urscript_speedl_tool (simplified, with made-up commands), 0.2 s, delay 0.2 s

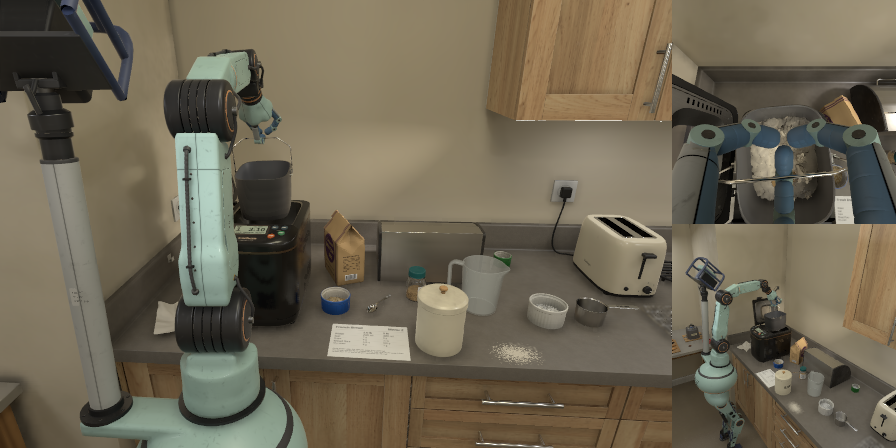R -213 201 1220, 6 76 65, 84 32 -45, 9, tips 0 -13 132, 11 6 133, -11 6 132. Base. Camera 699, 0 37 93, 100 1 0

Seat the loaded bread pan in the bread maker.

speedl(in_tool([-0.076, 0.039, 0.109, 0.00, 0.00, 0.00]), a=5)
rq_move(255)
set_thumb([0.000, 0.000, 0.000])
set_index([0.000, 0.000, 0.000])
set_middle([0.000, 0.000, 0.000])
set_base([0.000, 0.000, 0.00])
